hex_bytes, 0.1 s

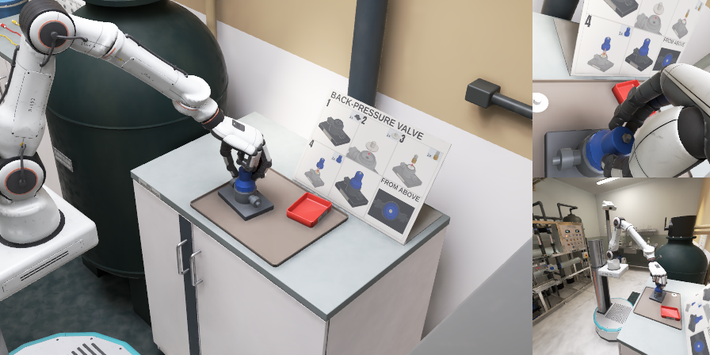R -43 1082 1511, 2 100 -1, 100 -2 0, 32, tips 23 40 176, 33 93 178, 9 94 178, -14 61 80, -31 59 73. Camera 2055, 1 59 81, 100 -2 0

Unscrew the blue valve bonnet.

800800800800800800B478017C67FF8078397FE80082B7FE8027E182B8047EB82A
